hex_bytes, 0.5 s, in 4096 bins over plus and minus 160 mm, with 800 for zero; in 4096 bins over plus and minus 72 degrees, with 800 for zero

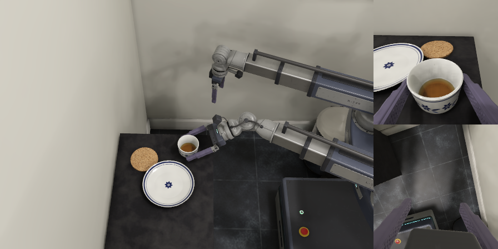R 127 1521 1206, -1 100 0, 40 0 92, 80. L -6 1377 839, -90 39 -21, -23 0 97, 80. Camera 2270, 0 83 56, 100 1 0

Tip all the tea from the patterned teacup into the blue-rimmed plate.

80080080080080080000081B7FE7F38028108052CD
